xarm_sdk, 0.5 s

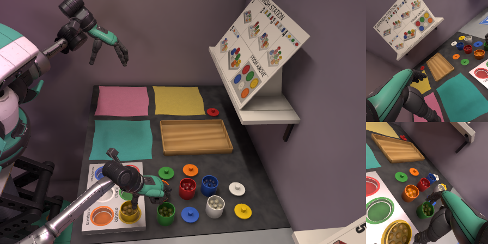R 560 -223 884, -1 0 -100, 93 37 -1, 86, tips 15 -3 124, 24 98 126, 7 98 125, -10 40 66, -21 39 59. L 417 202 1138, 0 1 -100, -100 -1 0, 96, tips 15 12 123, 21 -106 124, 4 -106 125, -13 -107 122, -28 -104 102. Base. Camera 522 -800 1694, 15 76 -64, 99 -12 10
right.set_servo_cartesian([559.6, -222.6, 883.8, -179.6, -0.1, 111.7])
right.set_gripper_position(760)
right.move_thumb(14.7, -3.3, 124.2)
right.move_index(24.0, 97.7, 125.5)
right.move_middle(6.6, 97.6, 125.0)
right.move_ring(-9.7, 40.0, 66.0)
right.move_little(-21.2, 39.0, 59.5)
left.set_servo_cartesian([417.4, 202.1, 1137.9, 179.9, 0.4, -89.5])
left.set_gripper_position(850)
left.move_thumb(15.1, 12.0, 123.1)
left.move_index(21.1, -105.7, 124.2)
left.move_middle(4.0, -106.2, 125.3)
left.move_ring(-12.5, -106.9, 121.5)
left.move_little(-28.1, -104.4, 102.2)
base.move(0.0, 0.0, 0.0)

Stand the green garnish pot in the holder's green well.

right.set_servo_cartesian([612.1, -228.0, 867.1, -179.8, 0.0, 110.1])
right.set_gripper_position(759)
right.move_thumb(14.8, -3.3, 124.2)
right.move_index(24.0, 97.6, 125.6)
right.move_middle(6.6, 97.8, 124.9)
right.move_little(-21.0, 38.9, 59.5)
left.set_servo_cartesian([417.2, 202.1, 1138.0, 179.9, 0.3, -89.5])
base.move(-0.1, 0.0, 0.0)
